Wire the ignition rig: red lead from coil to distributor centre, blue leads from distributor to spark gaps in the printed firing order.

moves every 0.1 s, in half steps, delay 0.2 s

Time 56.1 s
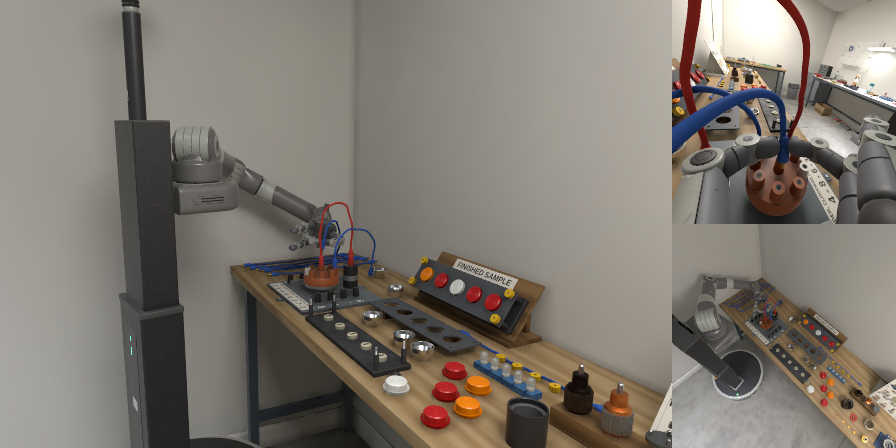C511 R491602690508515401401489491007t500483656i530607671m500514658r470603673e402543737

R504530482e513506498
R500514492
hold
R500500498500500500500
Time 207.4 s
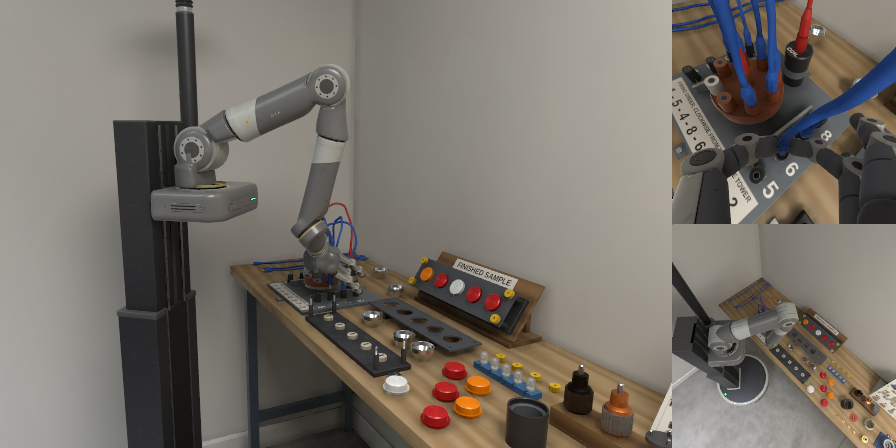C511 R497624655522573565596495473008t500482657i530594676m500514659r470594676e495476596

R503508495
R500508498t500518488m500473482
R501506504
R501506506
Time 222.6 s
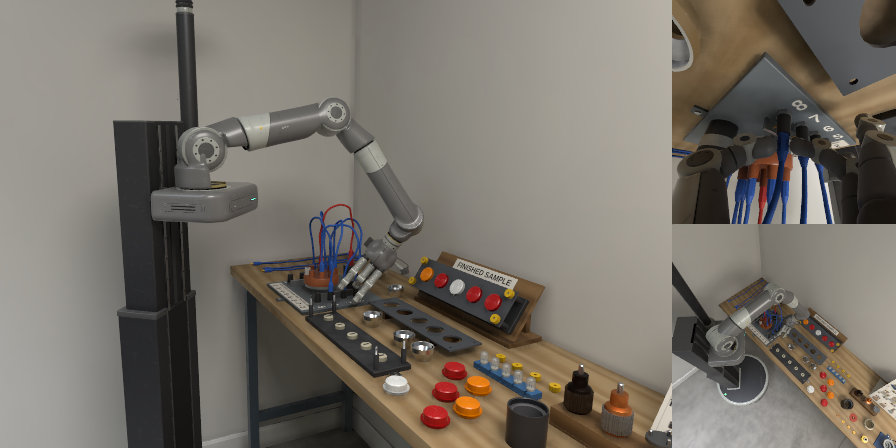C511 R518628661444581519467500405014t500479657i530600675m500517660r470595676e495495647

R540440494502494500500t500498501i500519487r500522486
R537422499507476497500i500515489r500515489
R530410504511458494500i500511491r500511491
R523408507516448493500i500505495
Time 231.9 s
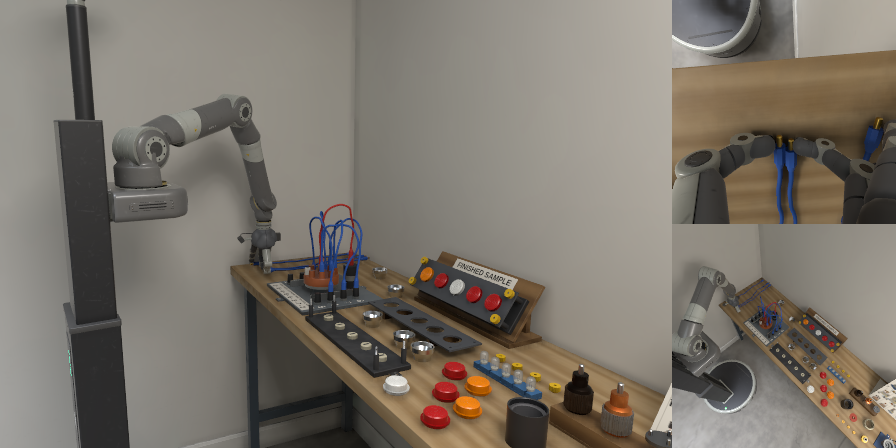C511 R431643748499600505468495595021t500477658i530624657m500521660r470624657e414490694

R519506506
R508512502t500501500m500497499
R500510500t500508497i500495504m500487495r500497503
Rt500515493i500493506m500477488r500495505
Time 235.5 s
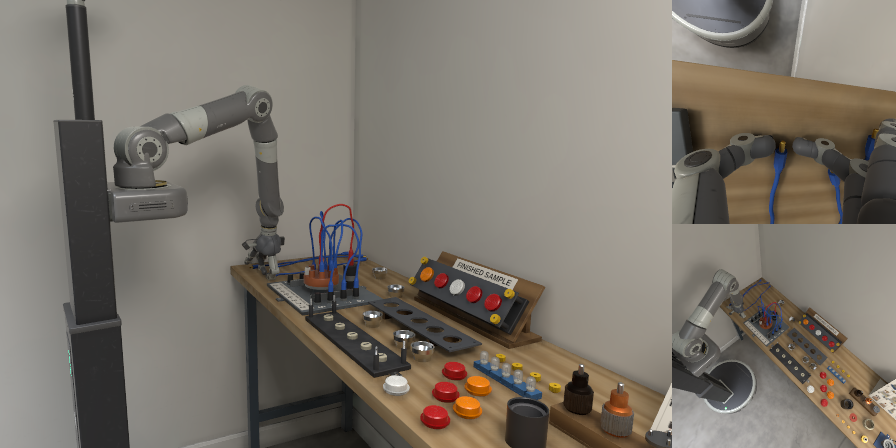C511 R434642730491598517450481584020t500477657i530622660m500521660r470619661e433485676

R502482500i500505496
R511478506491500496500
R522480514482500490500i500503497
R527482520478500487500
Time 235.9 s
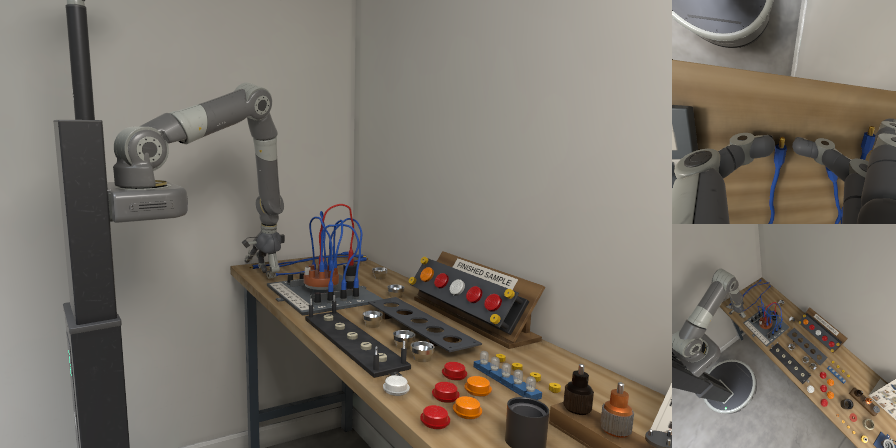C511 R435640730492598516450482585021t500477658i530623659m500521660r470624657e433483676

R525484517480500490500
R518488510487500493500
R507496504495500497500
R500500500
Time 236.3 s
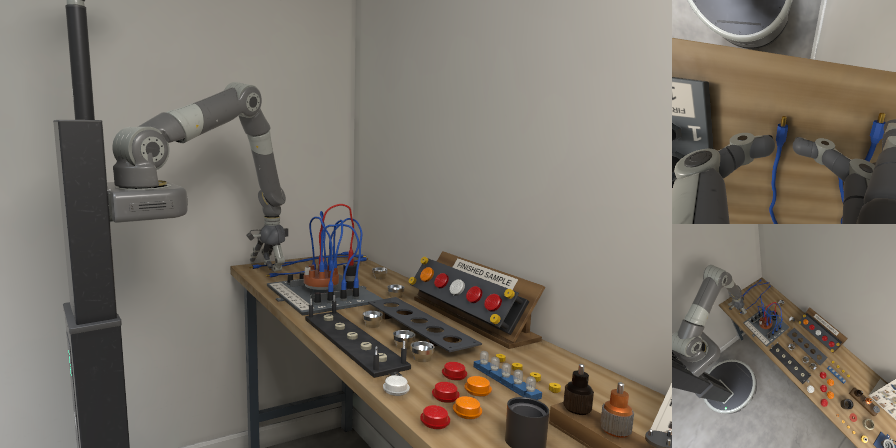C511 R440636733498600503449497586021t500477658i530624657m500521660r470624657e424482684

hold
hold
R506516501501512496500
R509532504504520493500
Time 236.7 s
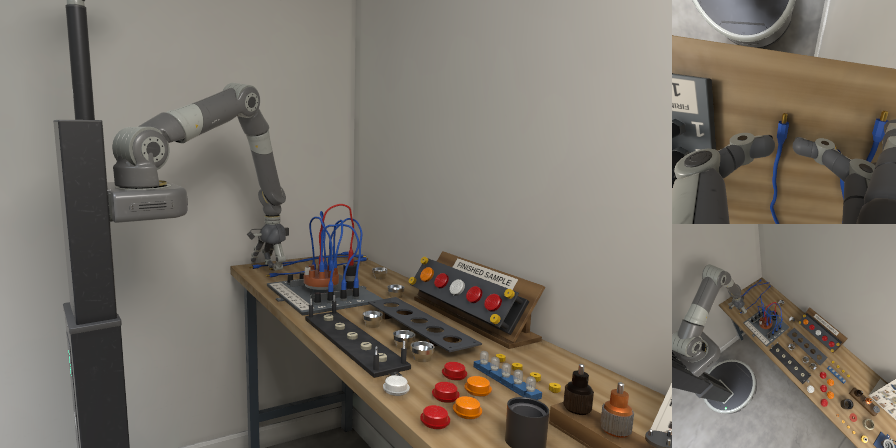C511 R441636733500600500449500586021t500477658i530625657m500521660r470624657e422482685

R505534503503514495500
R504526501
R502520498
R500514500t500504500m500496500
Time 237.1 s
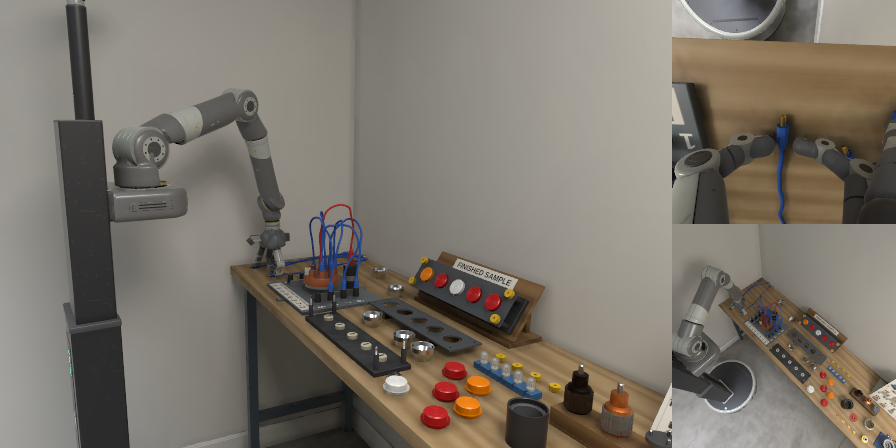C511 R442642734503600501458500591021t500477658i530625657m500521660r470624657e420485689

R496510499t500505500m500495500
hold
Rt500503501m500496501
Rt500498501m500496501
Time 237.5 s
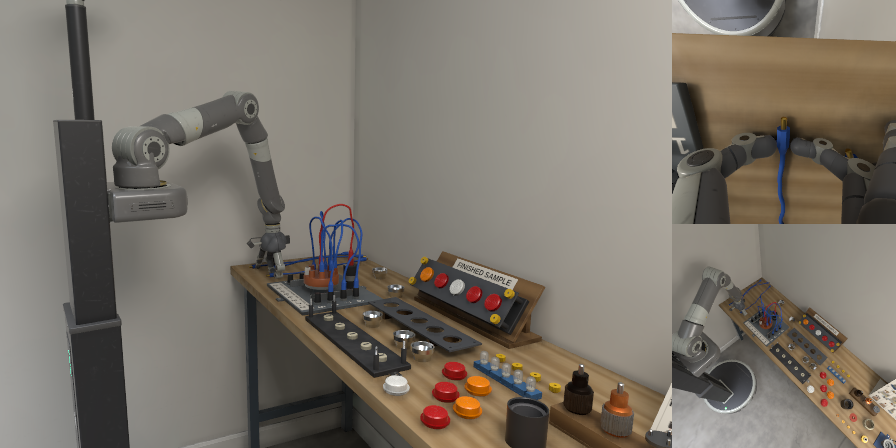C511 R442643734503600502458500591014t500480657i530625656m500517659r470624657e421488689

Rt500501499i500499501m500495498r500499501
Rt500509495i500493506m500484491r500494505
Rt500516490i500493506m500476483r500493506
R496504497t500518490i500493506m500474482r500492506
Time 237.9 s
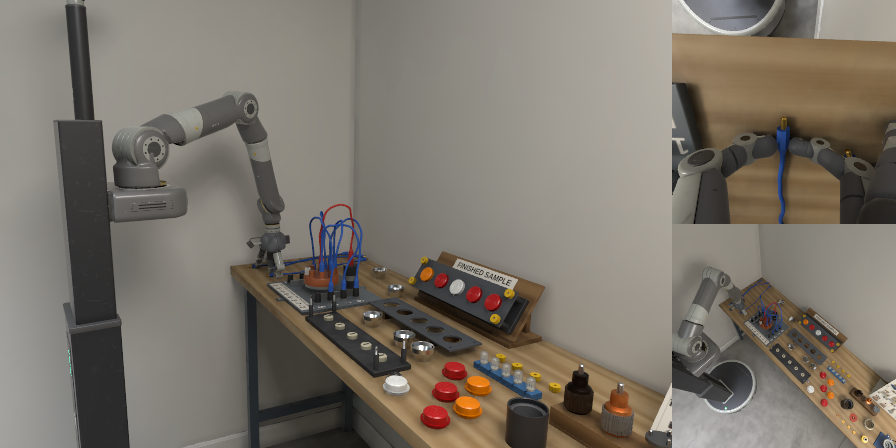C511 R442644734504600502458500591011t500480657i530624657m500515659r470624658e420488689

R498500498t500519490i500492506m500474483r500492506
Rr500492506
Ri500492506m500473483r500492506
Rt500517490i500492506r500492505
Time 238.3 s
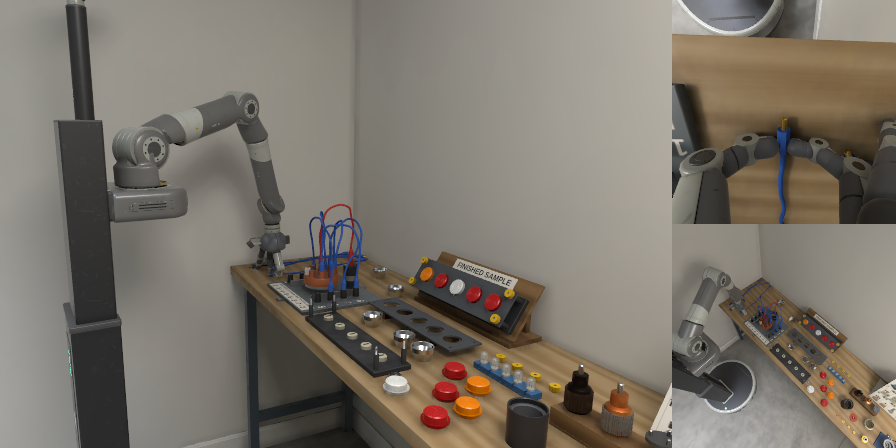C511 R442643734503600503458499591007t500483656i530620661m500514658r470617663e421487689

hold
Ri500492506m500472482r500492505
Rr500492505
hold
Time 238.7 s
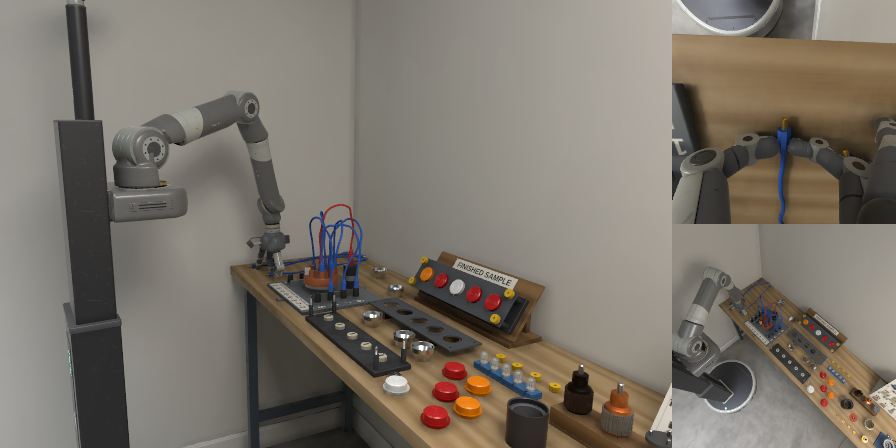C511 R442643734503600503458498591007t500483656i530617663m500514658r470613665e421487689

R499502494i500492506r500492505
R499486494
R501468496i500492505r500492505
R502444498i500492505r500492505
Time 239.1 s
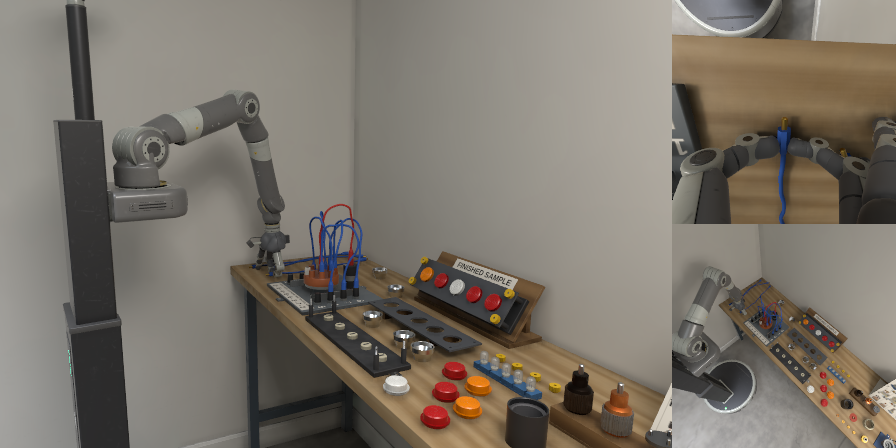C511 R442643734503600504458498591007t500483656i530615665m500514658r470610667e421487688

R500424498i500492505r500492504
R507404493498498500500i500492505r500492504e484428470
R514398480500496502500i500493504r500493503
R529412455504494503500
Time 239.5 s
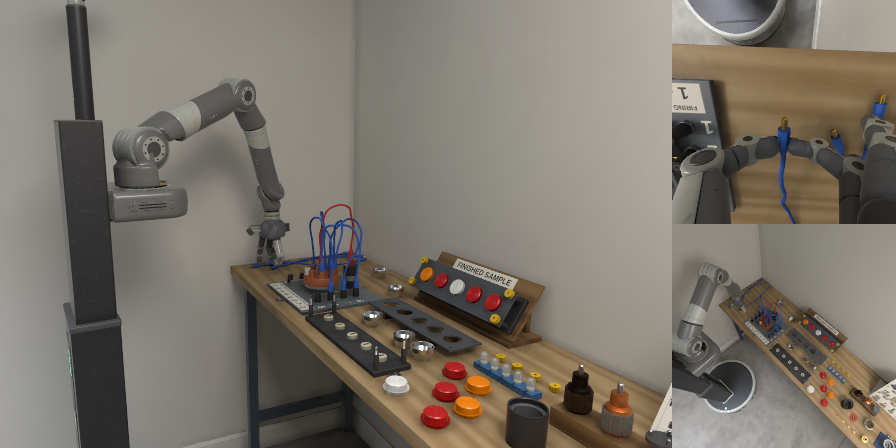C511 R442629733503600502458500591007t500483656i530604672m500514658r470600673e419477685

R543434427505492503500
R553456407505490503500
R555470399508490502500
R549470400513490495500
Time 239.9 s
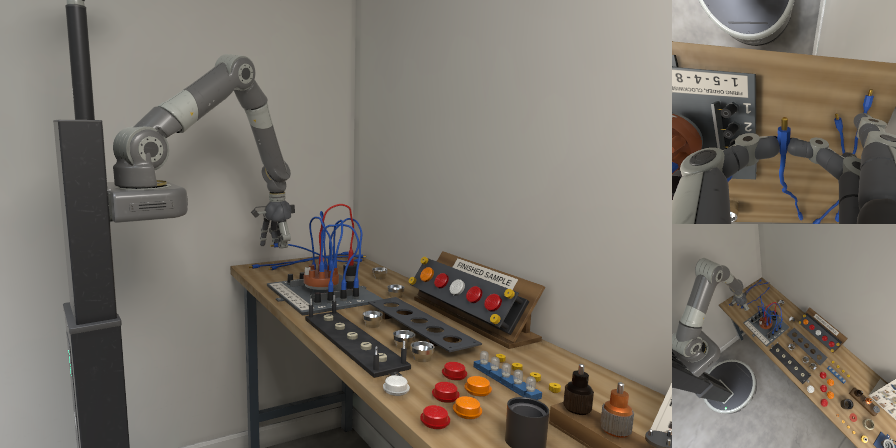C511 R449611722502600505453496588007t500483656i530599675m500514658r470595676e421461671

R546460401519490485500
R542454400524490474500
R540456400529490467500
R538468402529492465500
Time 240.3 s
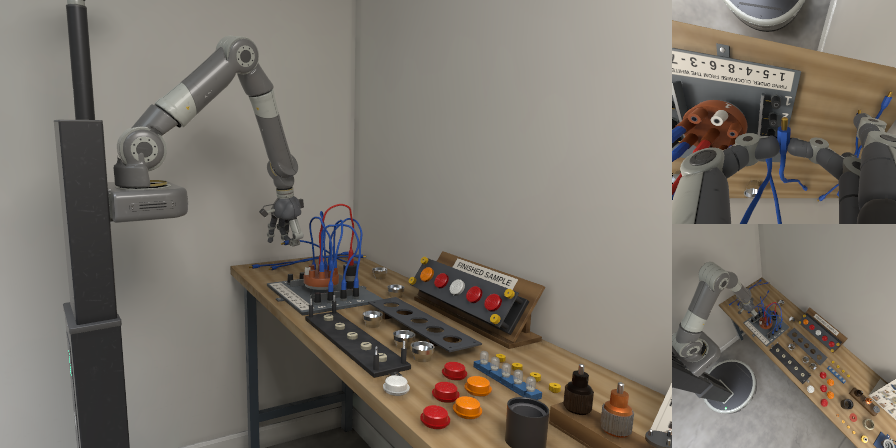C511 R460604702507599515446491584007t500483656i530599675m500514658r470595676e427451650

R540480404529496467500e507486426
R539494408527498469500e533510419
R541508408527498467500e551532420
R540520414527500467500e566556423
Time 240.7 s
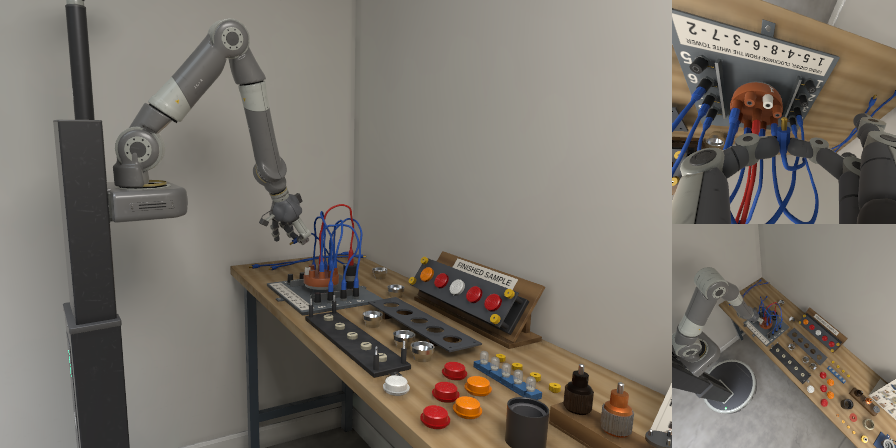C511 R469597681529588537438488578007t500483656i530599675m500514658r470595676e424443632

R538532422525502466500e579580422
R539540426522504464500e584602417
R540546441522504464500e580616434
R537548456519504465500e572626455
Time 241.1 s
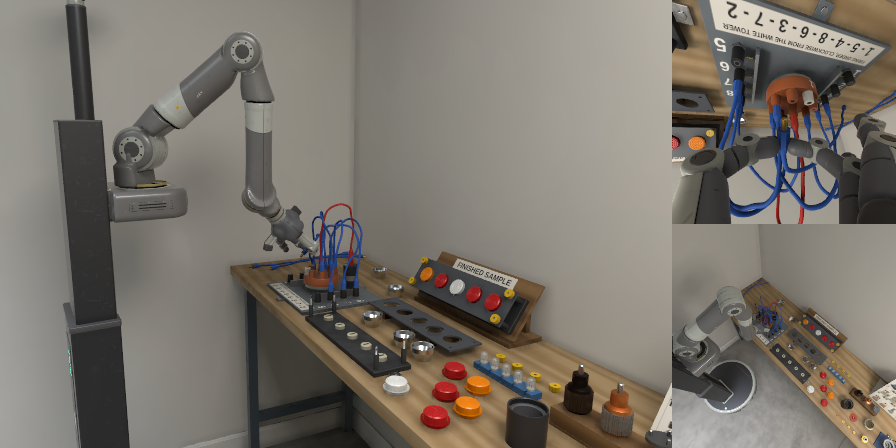C511 R479601660551567554435489575007t500483656i530599675m500514658r470595676e438454614

R533550470519504465500e561634451
R525554478517504465500
R518558483516504469500
R510556492511504478500
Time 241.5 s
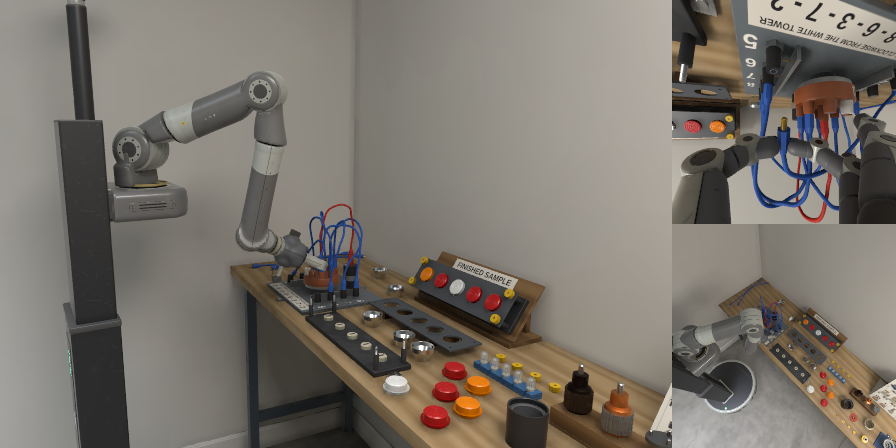C511 R487611651567543560435495576007t500483656i530599675m500514658r470595676e453480602

R500548500
R497530504
hold
hold
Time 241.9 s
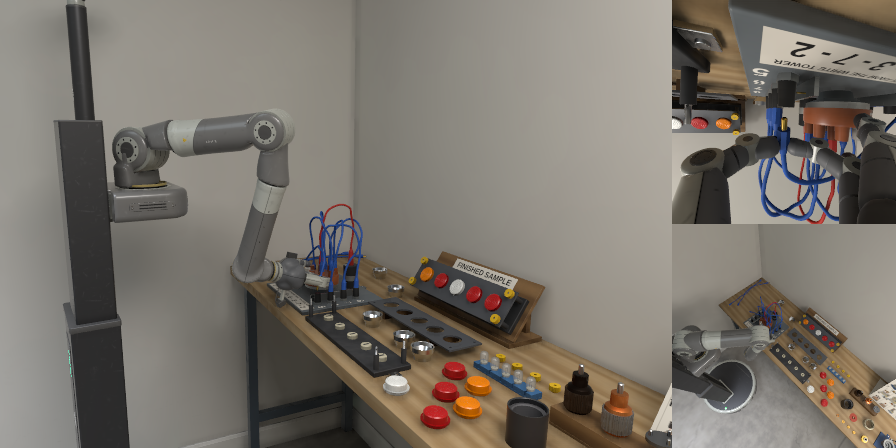C511 R488622650573530561436499577007t500483656i530599675m500514658r470595676e458505592

hold
hold
hold
R500500500502500500500
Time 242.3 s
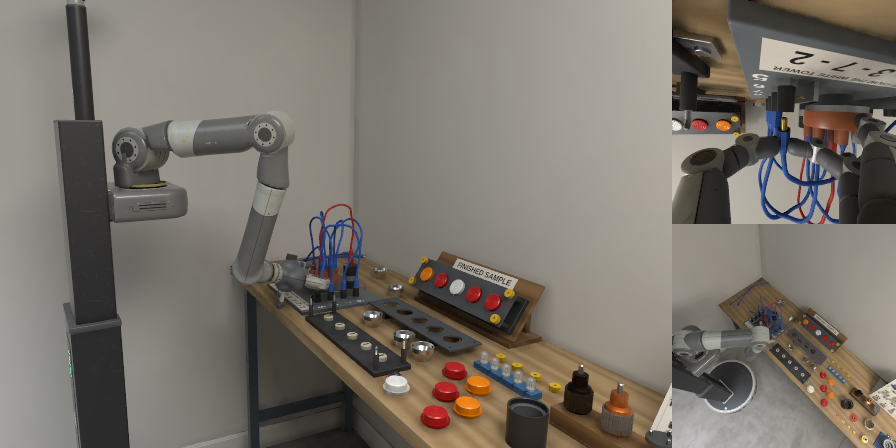C511 R488622649573530561436499577007t500483656i530599675m500514658r470595676e458506592

hold
R502502502
R502506502
R500508502
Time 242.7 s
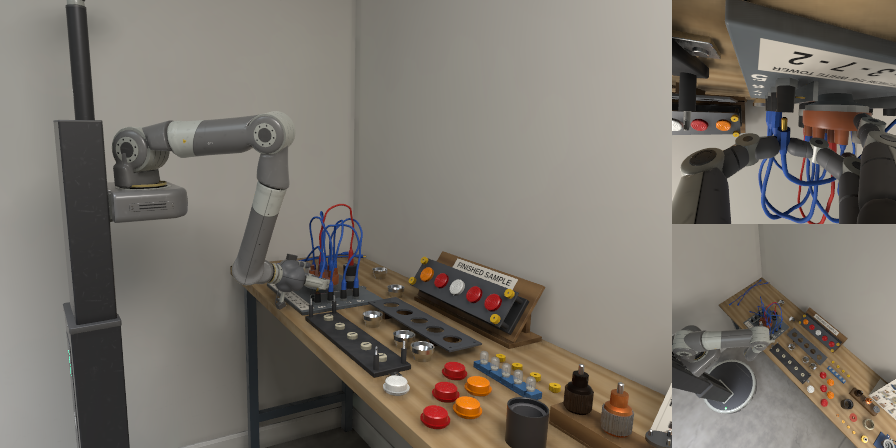C511 R488622650573530561436499577007t500483656i530599675m500514658r470595676e458506591

R500508502
R504508503
R505506505
R500504500
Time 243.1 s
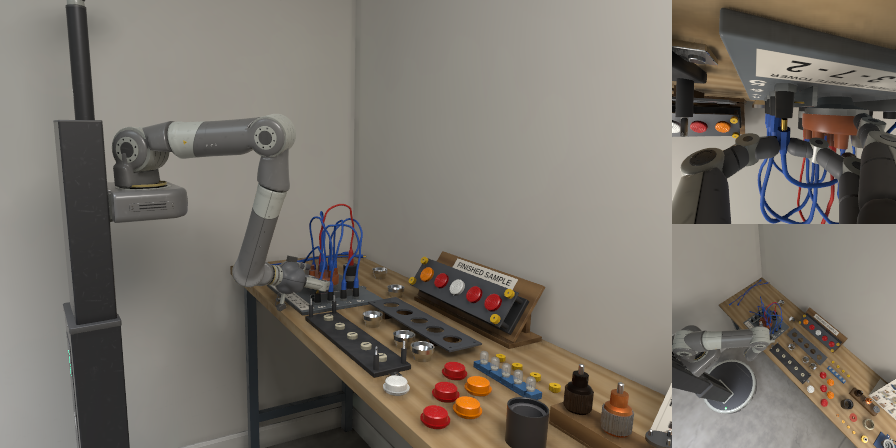C511 R489624650573530561436499577007t500483656i530599675m500514658r470595676e458508592

R493504495
R488506489
R484508487
R484510487
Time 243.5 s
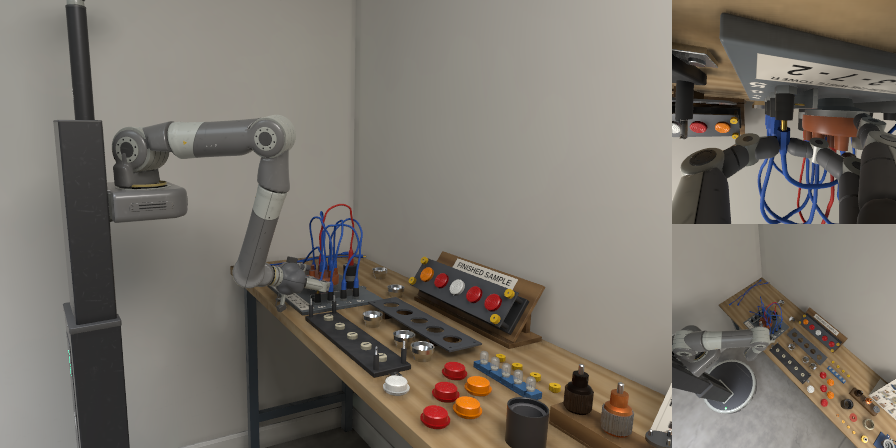C511 R489625650573530561436499577007t500483656i530599675m500514658r470595676e459509592

R486512487
R492512490
R495512493
R495516493
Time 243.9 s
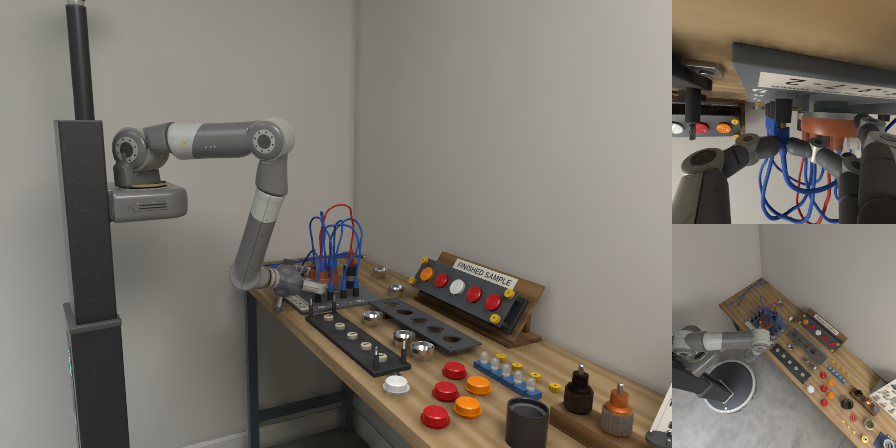C511 R486626648573529562436499577007t500483657i530599675m500513659r470595676e458510590

R497520493
R497524495
R498522498
R498522498
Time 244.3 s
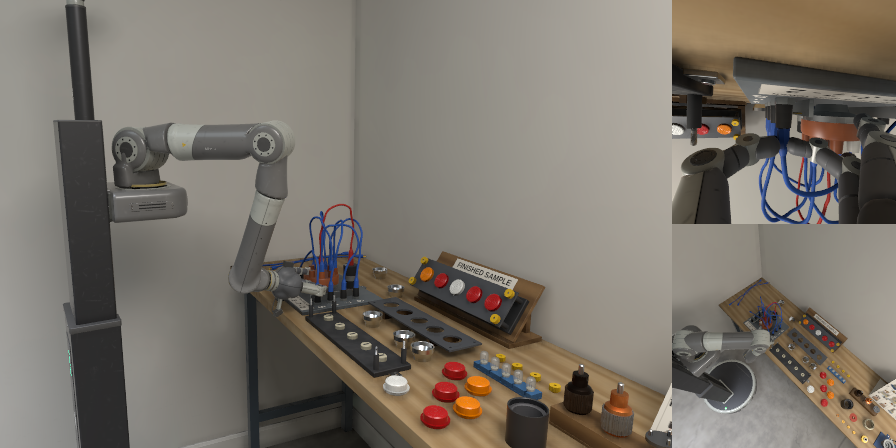C511 R486627648573529562436499577007t500483657i530599675m500513659r470595676e458512589

hold
hold
hold
R500508498t500511493i500499500m500480488
R500500500t500503499i500499500m500495498
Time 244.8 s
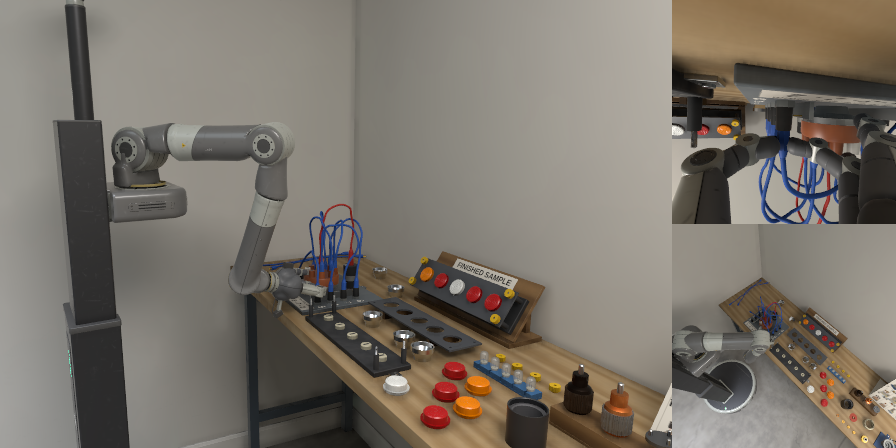C511 R486628648573529562436499577007t500483657i530599675m500513659r470595676e458513590

R500498500t500499500i500501500m500501500
R500498498t500497500i500501500m500502500
R495494495t500496500m500503500
R486490489m500503500
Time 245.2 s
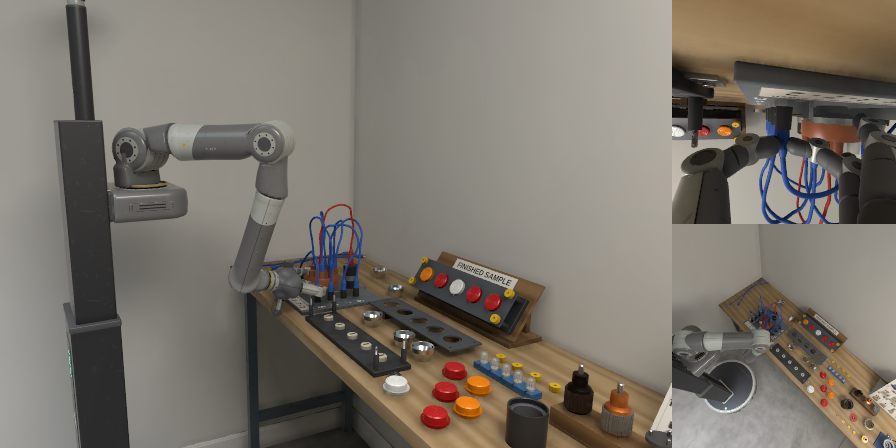C511 R486628648573530561436499577008t500482657i530598675m500514660r470595676e458512590

R477484481t500498500i500503498m500503500r500504498
R473480480498500502500t500497500i500513492m500504500r500516491
R470474498487500512500t500498501i500519487r500520489
R465468522477502524500i500519487r500517490
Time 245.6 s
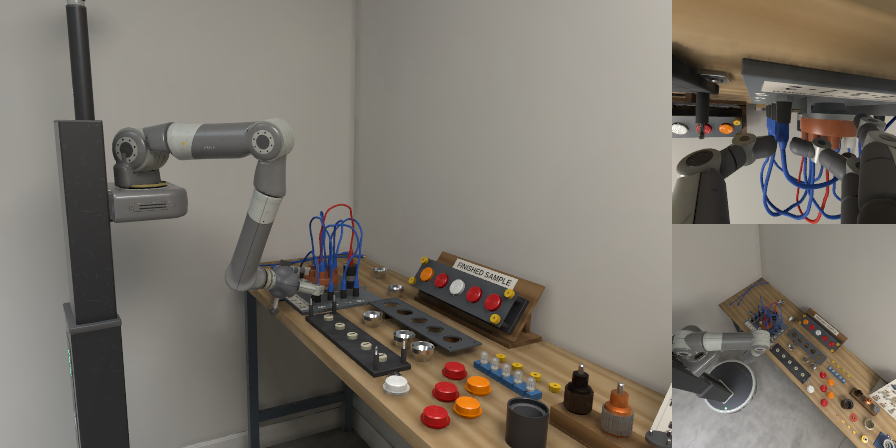C511 R483625645573530561436499577015t500479657i530599675m500517660r470595675e458510588

R462470546471504533500i500513490r500514490e492376590
R460474559468504538500i500508494m500501500r500510492e477368614
R464478568470508539500i500503497r500508494e463372633
R474484578472510537500i500505496e448386638
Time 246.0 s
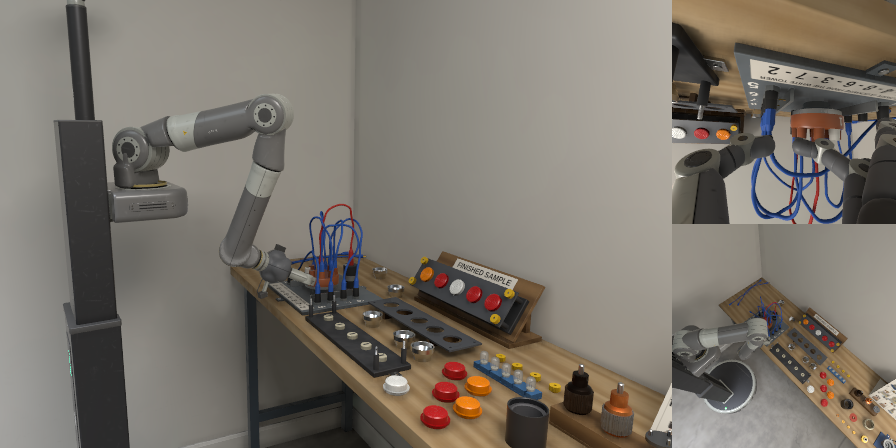C511 R476620649568550554437500578020t500477658i530621660m500520660r470616664e457491599

R479486586475510536500
R478486579477512534500i500503497
R476486571479516533500
R477484567479516533500
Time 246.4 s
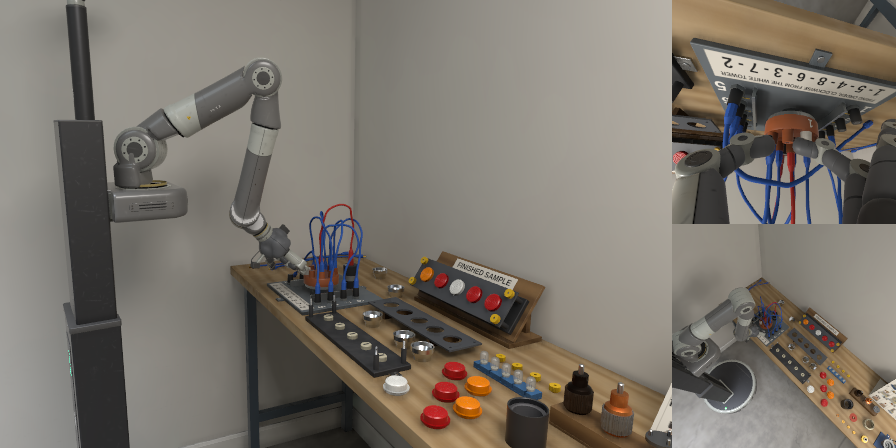C511 R469617665553576537442500582021t500477658i530624658m500521660r470624657e446467627

R478486561484516527500r500500499
R482490551489516522500
R486494542491516516500r500501499
R488494538493514515500
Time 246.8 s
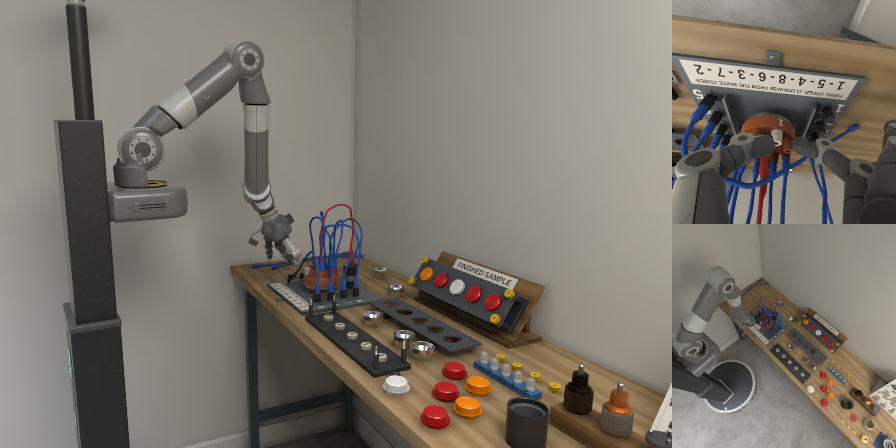C511 R463614678537591520452500588021t500477658i530625657m500521660r470624658e430454648

R486494538493514515500
R486496540493518515500
R486496548495524513500
R486498552498528510500
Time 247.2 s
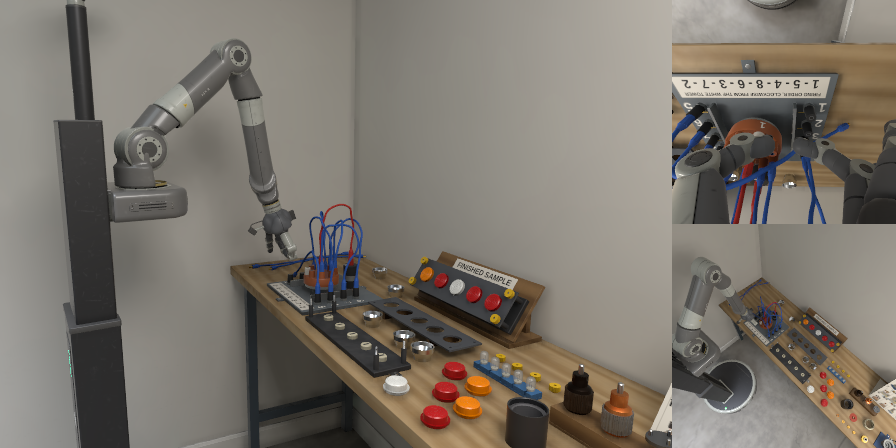C511 R460613687527596511462500593021t500477658i530625657m500521660r470625656e418452663

R486500552498530508500e433522568
R485500556500538510500e436528565
R485500564500550510500e427538571
R486500569498558508500
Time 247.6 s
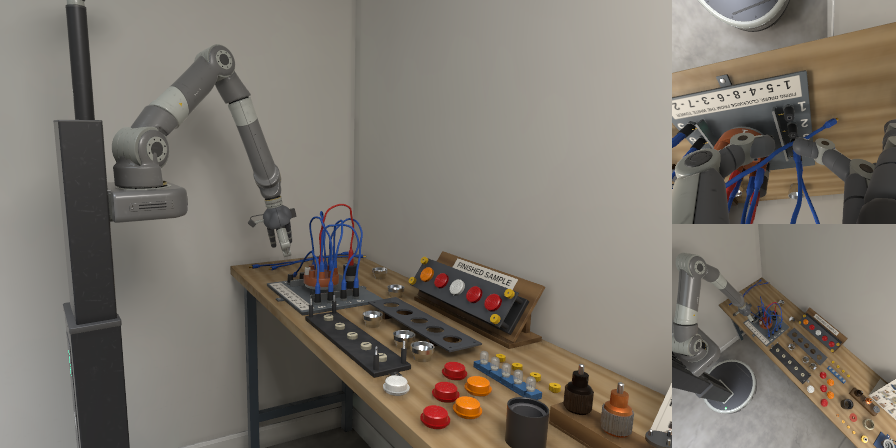C511 R456612698520598505482499598021t500477658i530625657m500521660r470625657e402455680

R491500567499560506500
R498502561499560504500
R506506554498560502500
R510512551498560498500
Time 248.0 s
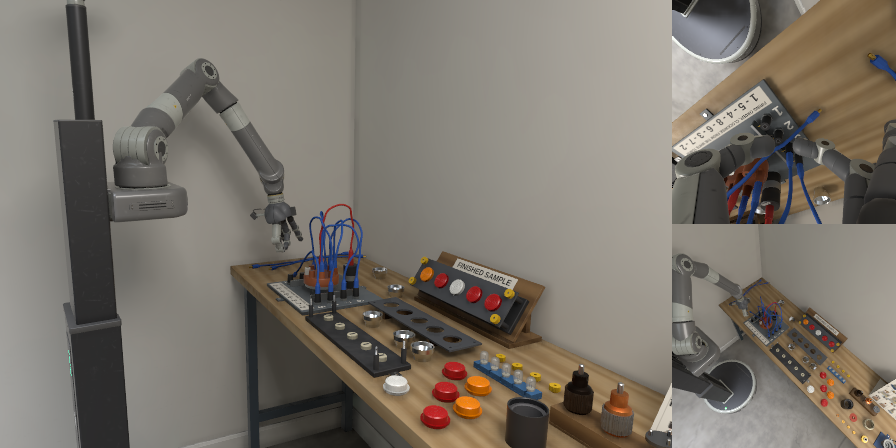C511 R453612712514599497525499597021t500477658i530625657m500521660r470625657e386466695

R515518550497560495500
R515526546497560495500e480590539
R516536540497560495500
R515550525499554496500
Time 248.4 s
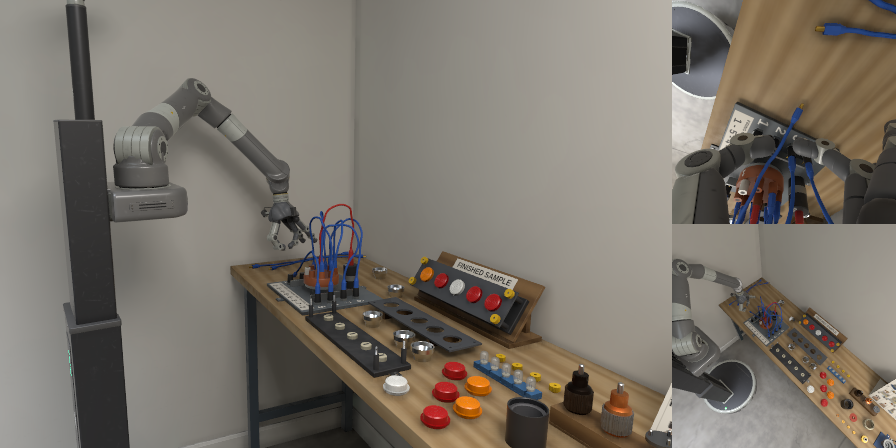C511 R455615724512599488566501575021t500477658i530625657m500521660r470625657e378481705

R518566504500544498500
R521568488500532498500
R520556482500516498500
R513534486502506500500
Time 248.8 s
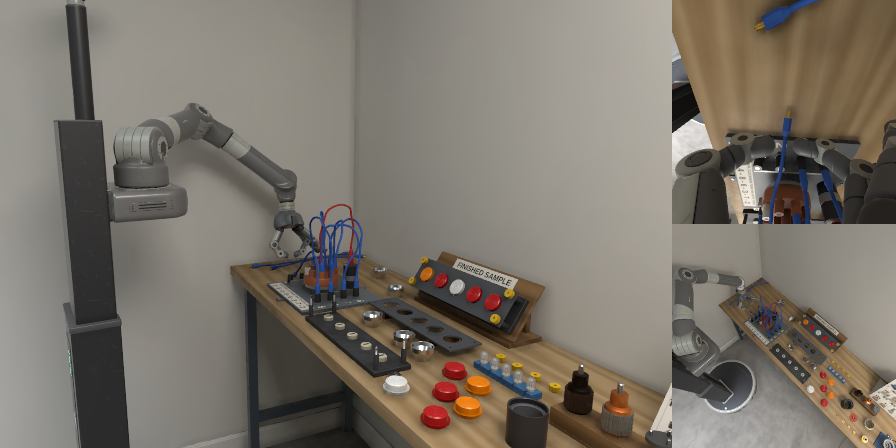C511 R459626730508598482591500541021t500477658i530625657m500521660r470625657e379501710

R505514493
hold
hold
hold
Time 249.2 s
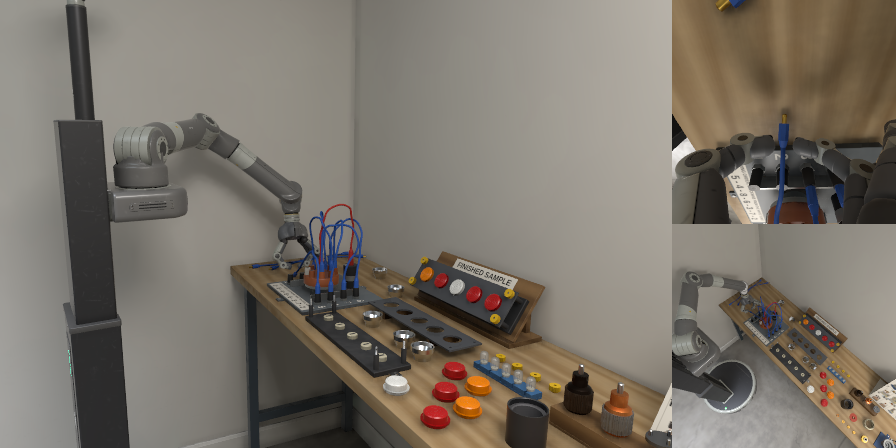C511 R462634727506598481594500534021t500477658i530625657m500521660r470625657e383507711

hold
R503510495
R506520491502500500500
R506524491
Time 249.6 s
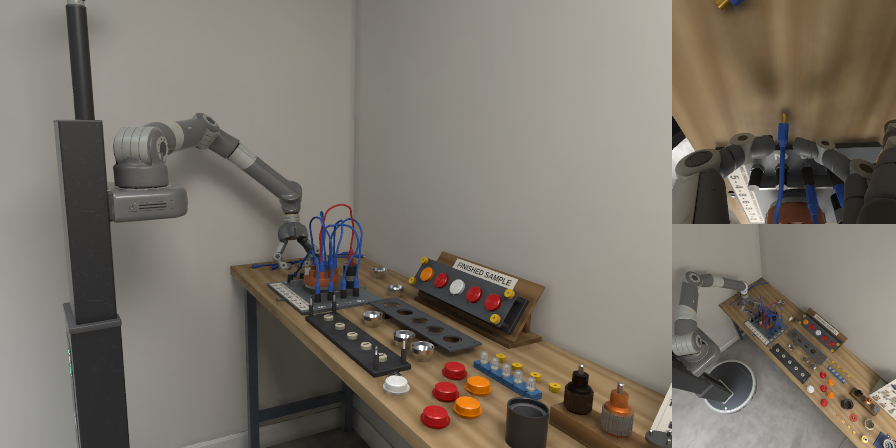C511 R462634727507598482594500534021t500477658i530625657m500521660r470625657e383507711

R504522491
R501516494e498516502
R500508498t500504500m500496500e494508501
R500504500t500505500m500495500
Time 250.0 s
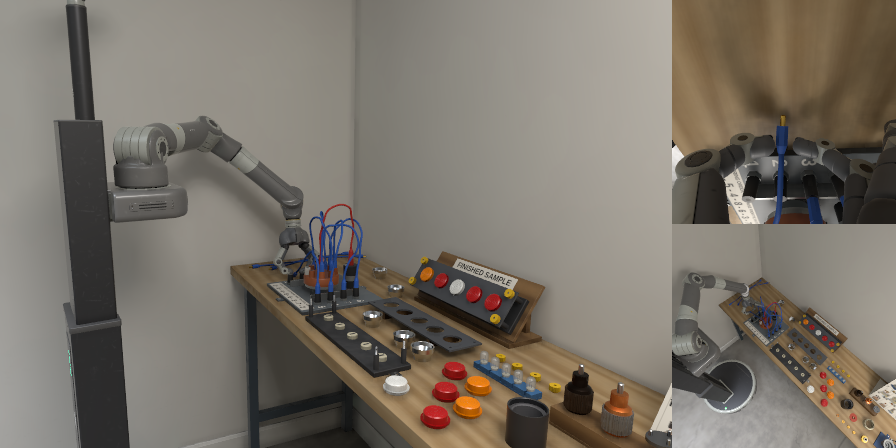C511 R463639725506598482594500534021t500477658i530625657m500521660r470625657e386510710

R500502500
Rt500504500m500495500
Rt500499500m500499500
Rt500505496i500497503m500489494r500496503
